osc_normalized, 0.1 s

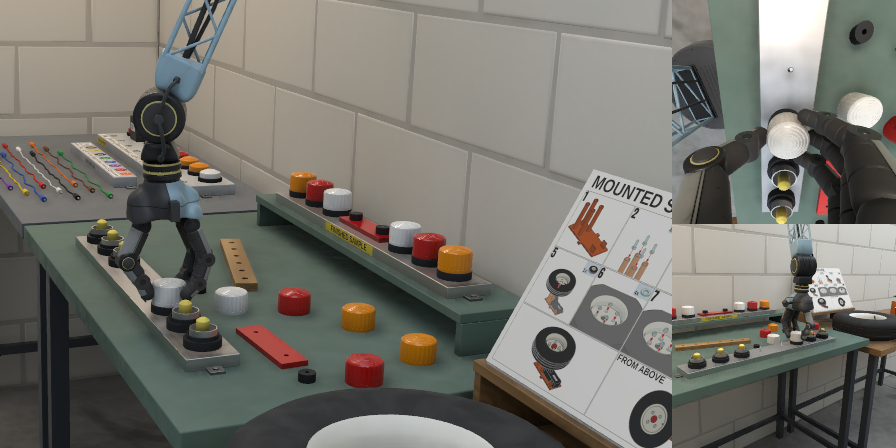R 439 -57 913, 4 -2 -100, 96 -26 4, 48, tips 0 -32 174, 30 26 177, 0 40 179, -30 24 176. Camera -478 -1518 1448, 64 73 -24, 76 -65 5

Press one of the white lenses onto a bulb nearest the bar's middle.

[-0.002, -0.003, -0.020, 0.000, 0.000, 0.000, 0.56, 0.000, 0.000, 0.000, 0.000, 0.000, 0.000, 0.000, 0.014, 0.006, 0.000, 0.000, 0.000]
